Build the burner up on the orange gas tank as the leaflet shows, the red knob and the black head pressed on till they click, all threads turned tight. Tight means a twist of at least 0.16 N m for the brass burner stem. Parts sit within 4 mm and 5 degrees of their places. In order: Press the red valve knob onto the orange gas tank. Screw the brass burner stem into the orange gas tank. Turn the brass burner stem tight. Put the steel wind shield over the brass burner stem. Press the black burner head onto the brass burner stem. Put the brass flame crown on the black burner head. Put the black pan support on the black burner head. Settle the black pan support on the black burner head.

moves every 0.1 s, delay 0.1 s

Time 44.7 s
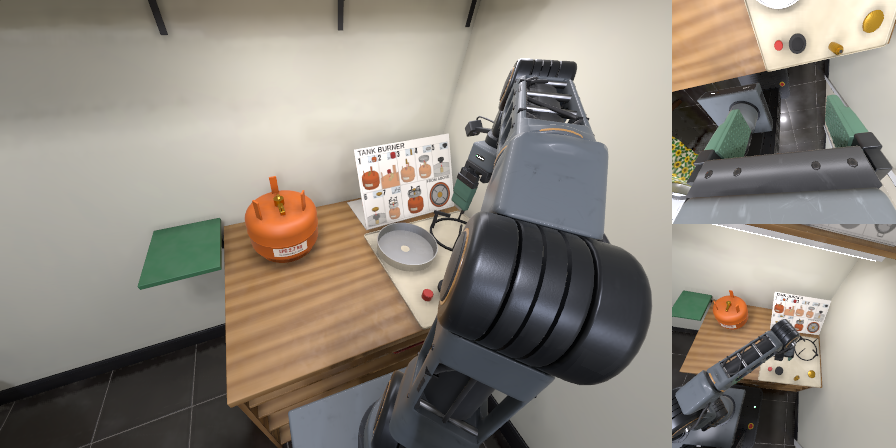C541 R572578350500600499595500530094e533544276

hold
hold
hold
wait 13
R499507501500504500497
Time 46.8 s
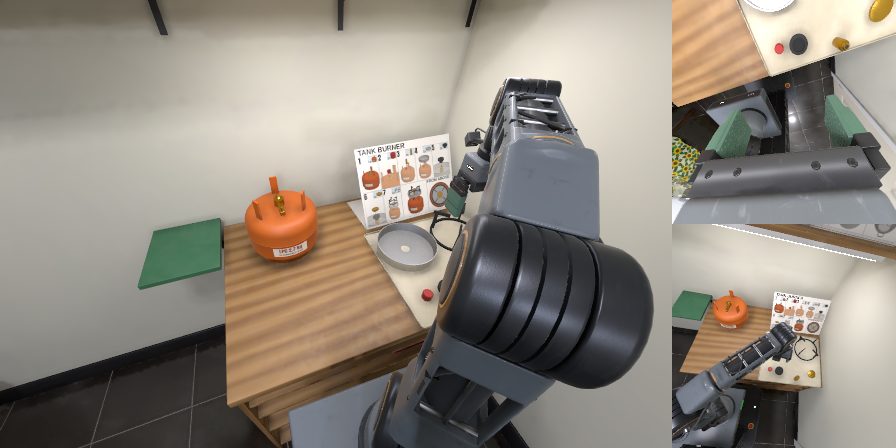C541 R571585351500600499599500515088e533544276

R497532503500519500489
R497533503500519500500
R497533503501519500493
R497533502501519500500
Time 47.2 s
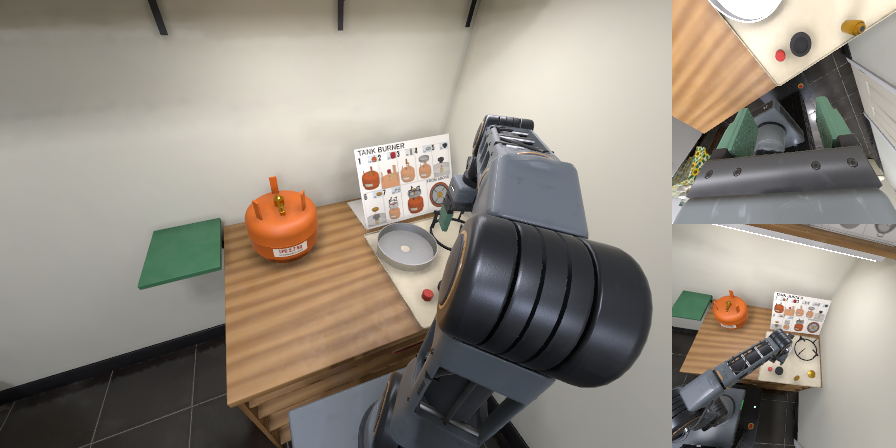C541 R570599352500600499599500487068e532544276

R497533502500519501494
R497532502500519501500
R498533502500519500493
R498533502500519500500
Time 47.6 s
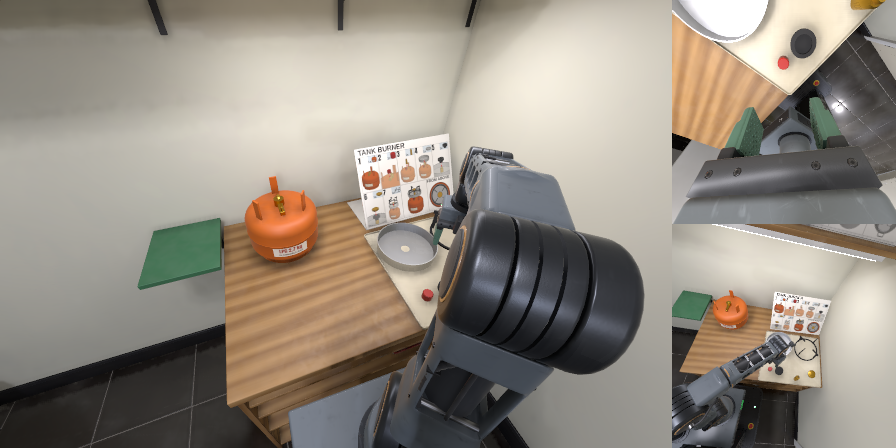C541 R568614353500600500591500460055e533544278

R499532502500518500494
R499532501500518500500
R499533501500519500500
R499533501500519500500
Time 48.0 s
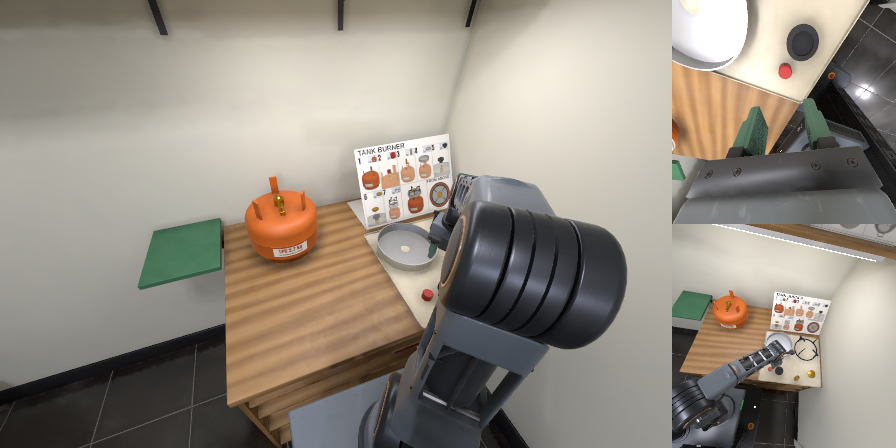C541 R568628353500600499577500436046e535545282

R499532501501518500500
R499533501501519500500
R499533501500519500500
R499532501500518500500
